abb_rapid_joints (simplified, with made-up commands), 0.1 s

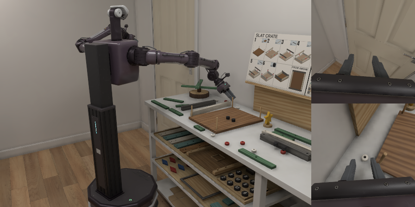R joints 83 44 -101 55 -72 -40 -2, 613 -535 74, 17 -69 -71, -97 -23 0, 35. L joints 130 85 -104 107 -57 -23 -66, 603 461 422, 89 19 -42, 21 -98 0, 44. Torso joints 729. Base. Camera -1108 -1533 668, 66 68 -30, 71 -71 -4
T_ROB_R: MoveAbsJ [82.8,43.8,-101.0,54.7,-72.4,-40.0,-1.8], v10, fine, tool0;
T_ROB_R: g_MoveTo 35.3;
T_ROB_L: MoveAbsJ [129.9,85.5,-103.7,107.4,-57.0,-22.8,-65.7], v10, fine, tool0;
T_ROB_L: g_MoveTo 44.1;
Set_torso [729.0];
Set_base [0.0,0.0,0.0];

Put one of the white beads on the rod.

T_ROB_R: MoveAbsJ [82.4,42.9,-100.8,52.5,-72.7,-39.8,-1.6], v100, fine, tool0;
T_ROB_L: MoveAbsJ [129.9,85.5,-103.7,107.4,-57.1,-22.8,-65.7], v10, fine, tool0;
Set_base [-0.2,-0.1,0.0];
